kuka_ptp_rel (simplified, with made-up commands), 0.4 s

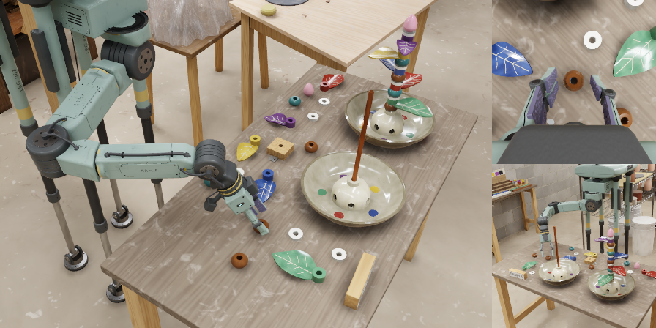R joints 82 82 -90 114 89 -66 -14, 715 -108 41, 33 33 -88, 71 -71 0, 58. Torso joints 596. Base. Camera 1155 -851 998, -40 63 -67, 84 55 0

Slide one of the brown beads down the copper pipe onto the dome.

PTP_REL {A1 -0.05, A2 -0.04, A3 -1.60, A4 -0.28, A5 -0.60, A6 1.46, A7 -0.22}
